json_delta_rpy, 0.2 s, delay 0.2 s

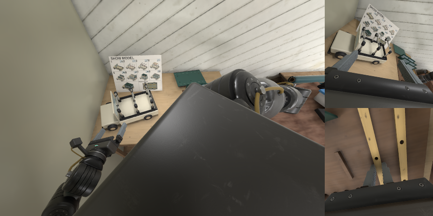R -19 -710 20, 0 0 -100, -75 -66 0, 17. L 386 -68 317, 52 -77 -38, -68 -64 36, 110. Base. Head -52 57. Camera 93 -55 790, 33 -42 -84, -79 -62 0

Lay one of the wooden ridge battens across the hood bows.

{"right": {"position": {"x": 1.2, "y": 0.8, "z": 20.4}, "rotation": {"roll": 0.1, "pitch": 0.0, "yaw": -0.2}, "grip": 0.00}}
